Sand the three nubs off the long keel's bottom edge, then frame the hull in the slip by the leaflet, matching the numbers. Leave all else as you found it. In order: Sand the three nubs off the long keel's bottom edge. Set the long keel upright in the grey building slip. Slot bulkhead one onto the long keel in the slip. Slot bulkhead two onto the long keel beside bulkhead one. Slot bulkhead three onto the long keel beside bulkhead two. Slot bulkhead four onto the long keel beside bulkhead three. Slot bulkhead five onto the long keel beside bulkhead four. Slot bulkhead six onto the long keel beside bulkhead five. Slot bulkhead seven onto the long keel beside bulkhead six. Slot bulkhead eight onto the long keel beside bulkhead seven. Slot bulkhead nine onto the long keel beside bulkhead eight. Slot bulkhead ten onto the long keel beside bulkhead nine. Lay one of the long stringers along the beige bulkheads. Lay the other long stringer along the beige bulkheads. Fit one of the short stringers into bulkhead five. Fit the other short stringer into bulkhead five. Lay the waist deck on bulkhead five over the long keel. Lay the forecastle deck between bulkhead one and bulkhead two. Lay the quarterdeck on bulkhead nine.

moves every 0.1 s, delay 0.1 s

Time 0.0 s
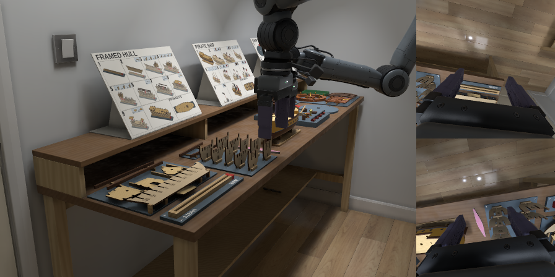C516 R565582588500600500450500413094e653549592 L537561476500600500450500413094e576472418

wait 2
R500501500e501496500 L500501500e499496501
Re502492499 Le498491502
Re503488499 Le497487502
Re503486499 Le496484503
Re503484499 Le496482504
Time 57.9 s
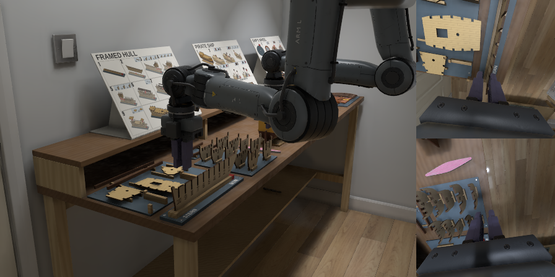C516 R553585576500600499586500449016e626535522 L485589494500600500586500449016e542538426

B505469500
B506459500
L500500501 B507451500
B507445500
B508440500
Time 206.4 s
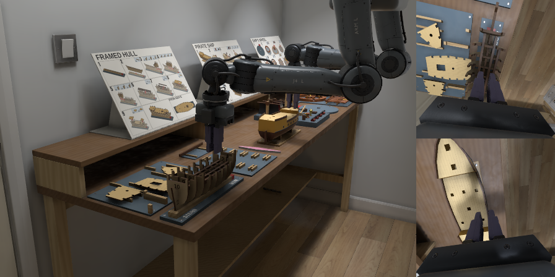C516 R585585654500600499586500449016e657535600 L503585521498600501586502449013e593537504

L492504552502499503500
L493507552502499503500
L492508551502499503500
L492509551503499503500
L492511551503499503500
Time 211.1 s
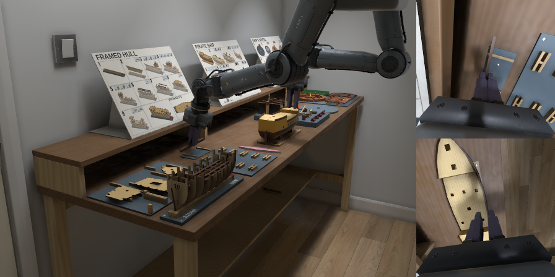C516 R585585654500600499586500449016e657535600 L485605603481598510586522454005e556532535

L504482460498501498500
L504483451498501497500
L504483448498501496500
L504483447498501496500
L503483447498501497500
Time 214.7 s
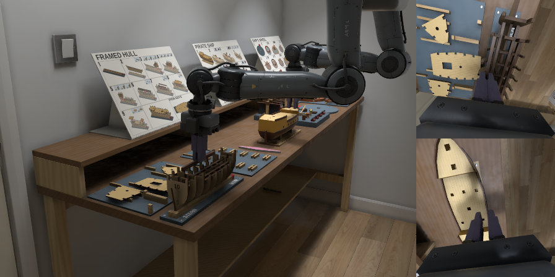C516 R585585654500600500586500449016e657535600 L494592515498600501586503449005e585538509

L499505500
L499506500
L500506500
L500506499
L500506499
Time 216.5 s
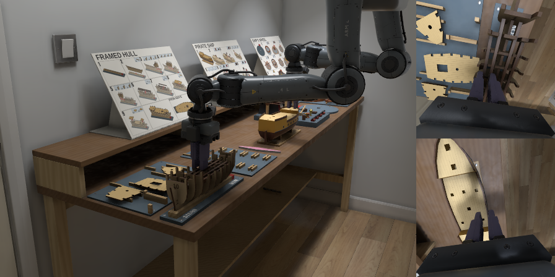C516 R585585654500600499586500449016e657535600 L494597515498600501586502449013e585538509

hold
hold
hold
hold
L497490501500499500540
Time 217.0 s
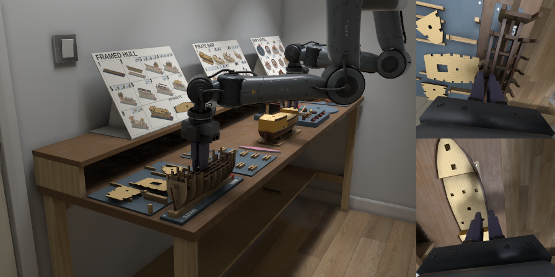C516 R585585654500600500586500449016e657535600 L494597515498600501586502449013e585538509

L495481502500497500540
L492484503500491501540
L491493503500485501540
L489498504500483501540
L487499504500483501540
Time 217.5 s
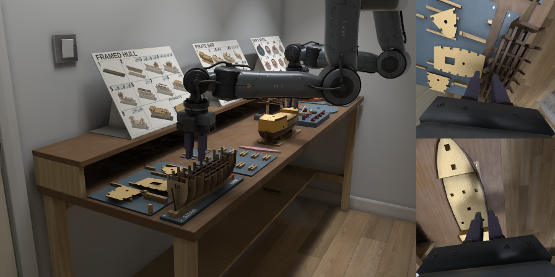C516 R585585654500600499586500449016e657535600 L489591517497600501595504470048e581539508

L487500505499483501540
L487500505499482501540
L487500505500482502533
L487500505500483502500
L487500505500483501500
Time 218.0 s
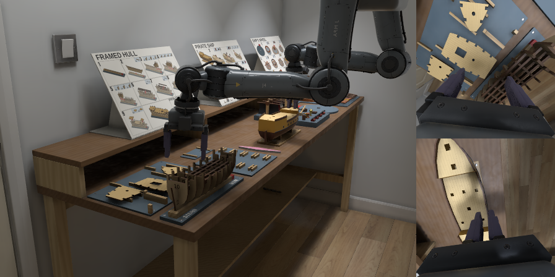C516 R585585654500600500586500449016e657535600 L482591519494600498600506503094e574539505

L487500504500482501500
L487500505500483502500
L488501504500483501500
L489501504500482501500
L489501504500482501500
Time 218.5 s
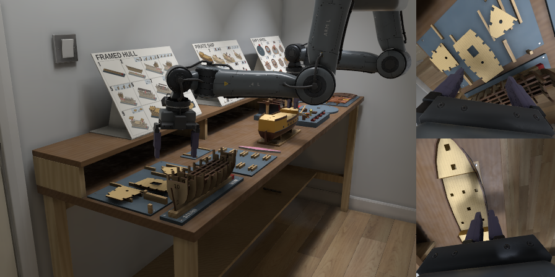C516 R584585654500600500586500449016e657535600 L475592521493600496594508534094e566538505

L490501504500483501500
L489501504500483502500
L488503505500483502500
L486505505500483501500
L484506506500483501500
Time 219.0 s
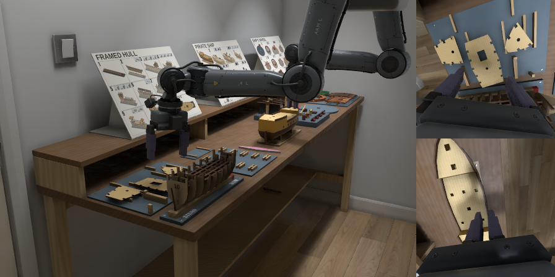C516 R585585654500600500586500449016e657535600 L469593524493600494577510563094e558537508

L484508506500483501500
L485511506500483501500
L486512505500482502500
L488512505499483502500e487495513
L490512504499484501500e488494512
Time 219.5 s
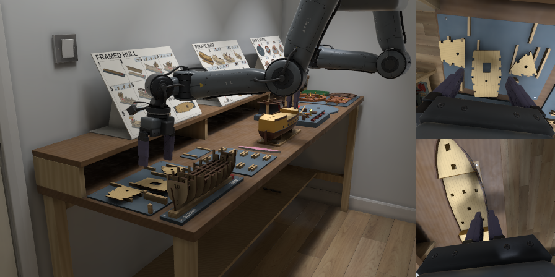C516 R585585654500600500586500449016e657535600 L461599527493599491552512585094e549534516

L492514502500489501500e490495512
L495514502500494501500
L498509502
hold
hold
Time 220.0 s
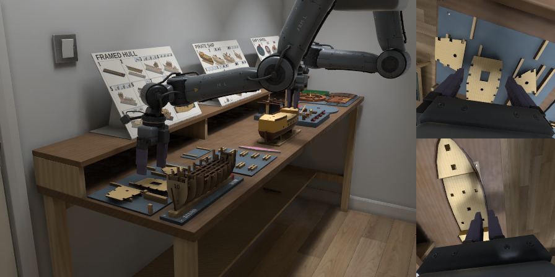C516 R585585654500600500586500449016e657535600 L458604528493599490541512590094e546532520

hold
hold
hold
L500500499
hold
L500500499
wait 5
L499509500
L499518499500500499500
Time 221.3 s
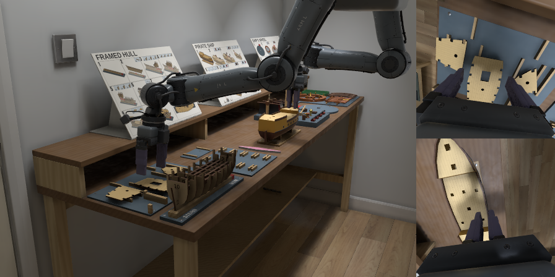C516 R585585654500600499586500449016e657535600 L458606527493599490542512590094e545532521

L499518500
L499515500
L500512500
L500509499
L500505499
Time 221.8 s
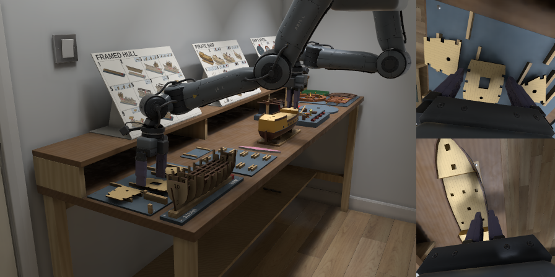C516 R585585654500600500586500449016e657535600 L458614527494599490542512590094e543530524

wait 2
L500500500500500500460
L500500500500500500460
L500500500500500500460
hold
L500500500500500500460
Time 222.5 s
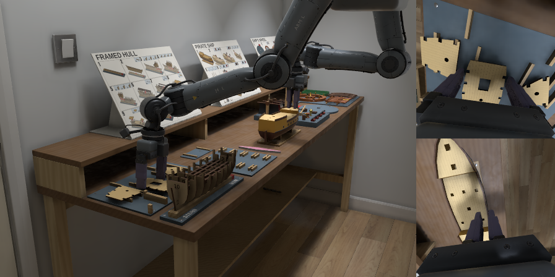C516 R585585654500600499586500449016e657535600 L458614527494599490542512590089e543530524

L500500500500500500490
L500500500500500500490
L500500500500500500490
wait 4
L494490503
L489480506500501500500
L488474507500504500500
L492475505500507499500
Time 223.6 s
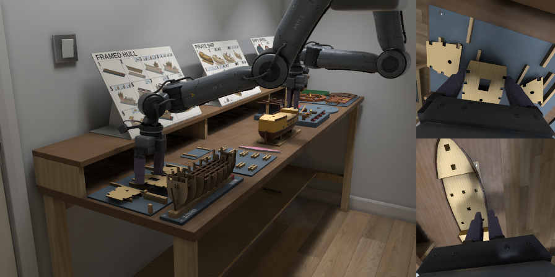C516 R584585654500600500586500449016e657535600 L455609529493599490543512589088e541529523

L496475503500512498500
L498473501500516498500
L501474500501518498500
L503476499501518498500
L507479499500519498500
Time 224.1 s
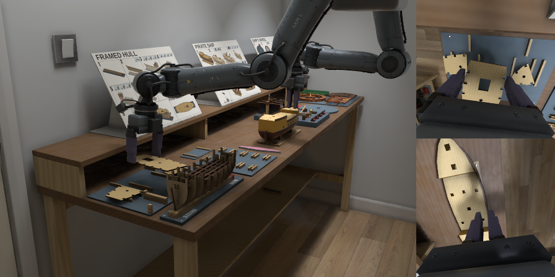C516 R585585654500600499586500449016e657535600 L453594530494599492566510574088e542531516

L511483499500519498500
L516488498501518498500
L519492497501518498500
L523496496500518498500
L526499496500518498500
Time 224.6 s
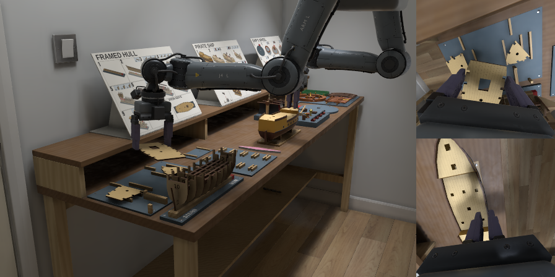C516 R585585654500600499586500449016e657535600 L461586529494600495588507546088e551535509

L527500496500518498500
L527500495500518498500
L528500495500518498500
L528501496500518498500
L528501496500518498500e529503498
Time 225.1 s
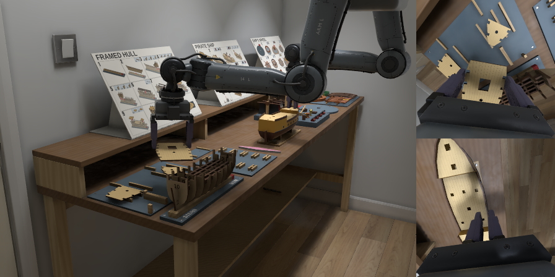C516 R585585654500600499586500449016e657535600 L477586526496600497599504513088e566538504

L528500495500518498500e529502499
L528500495501518498500e527501498
L528500496501518498500e526501498
L528500496500518498500e526500498
L528501495500519498500
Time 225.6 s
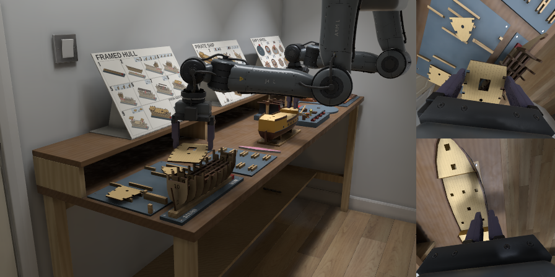C516 R585585654500600499586500449016e657535600 L494586524499600499597501474088e582538503

L527500495500518498500
L525501496500517498500
L518506497500512499500
L511510498500507499500
L505507499
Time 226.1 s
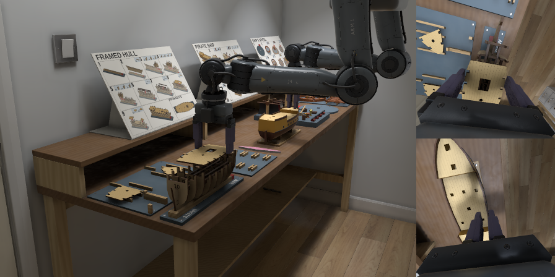C516 R585585654500600499586500449016e657535600 L505589522501600499586498449088e593537502

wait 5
L500500500
hold
hold
hold
L500501500
L500504500
L500505500501500501500
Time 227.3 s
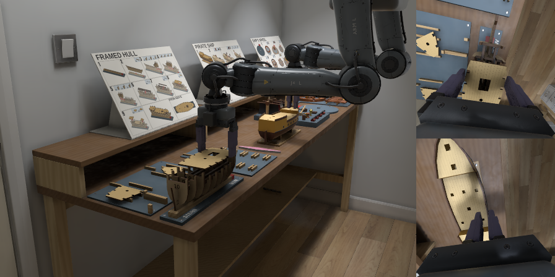C516 R585585654500600499586500449016e657535600 L506590522502600499586498449088e593537503

L500505500
L500506500
L500506499
L500505499500500501500
L500505500
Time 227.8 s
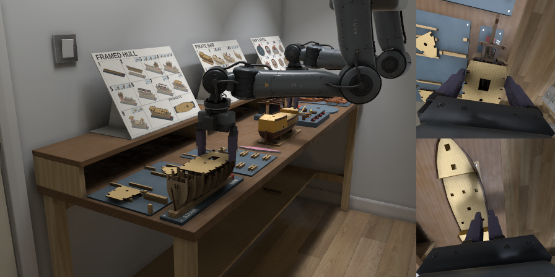C516 R584585654500600500586500449016e657535600 L506593521501600500586499449088e594537504

L500506500
L499506500
L500505500
L500505500
L500505500
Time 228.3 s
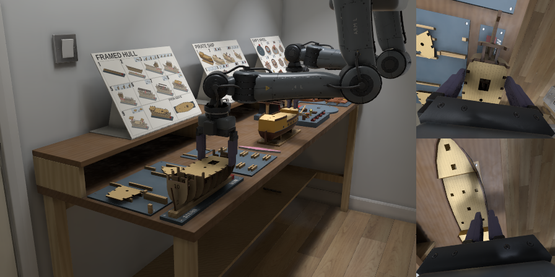C516 R585585654500600500586500449016e657535600 L506596521500600500586500449088e594537504

L500505500
L500503500
L500501500501500500500
hold
hold
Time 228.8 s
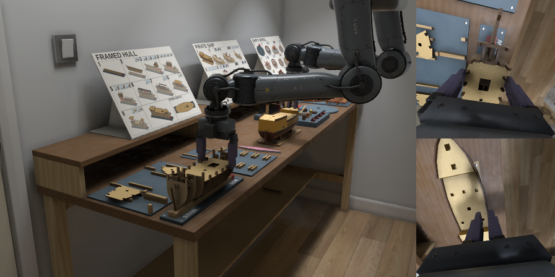C516 R585585654500600500586500449016e657535600 L506598521500600500586500449088e594537505

L500501500500501500510
hold
L500501500500500500500
hold
hold
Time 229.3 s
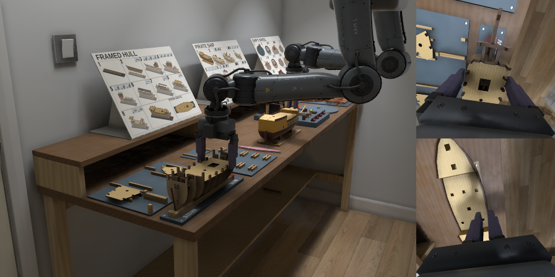C516 R585585654500600499586500449016e657535600 L506598521500600500586500449094e594537505

hold
hold
L498487502500500500478
L496476504500501500500
L490478507500507500500
L486486510500513500500
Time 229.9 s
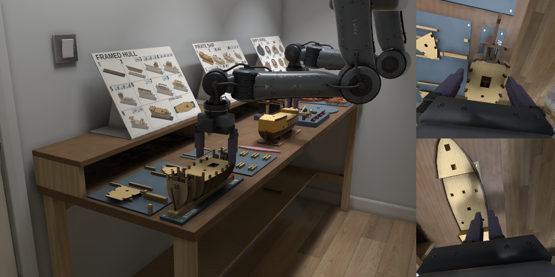C516 R585585654500600499586500449016e657535600 L504591523500600500585500447087e592537504

L482493514500517500500
L481498516500518500500
L479500517500518501500
L479500517500518501500
L479502516500518500500
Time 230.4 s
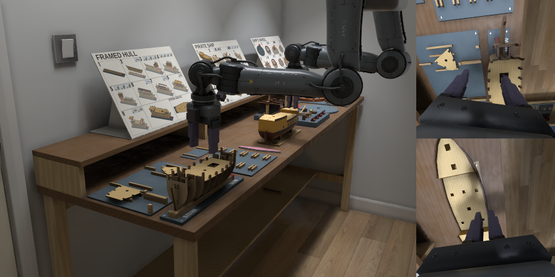C516 R585585654500600500586500449016e657535600 L494589531499600500563501422072e580539508

L479504517500518500500
L479506517500518501500
L480508516500518501500
L480512516500518501500
L478515517500517501500
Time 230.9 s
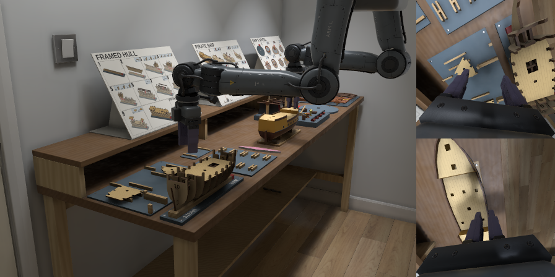C516 R585585654500600500586500449016e657535600 L481593541498600500529501404072e568538512

L478519517500517500500
L480521517500517500500
L484518513500514501500
L489514509500509501500
L495507504500504500500
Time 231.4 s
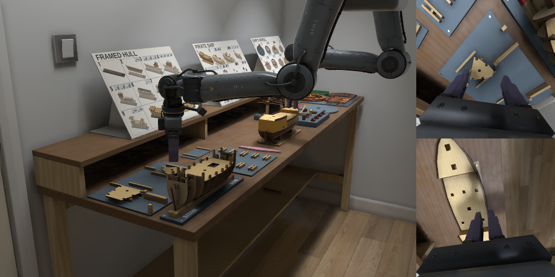C516 R584585654500600500586500449016e657535600 L472602548498600500503500400072e555536515

L498502501
hold
hold
hold
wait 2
L500509501500501500500
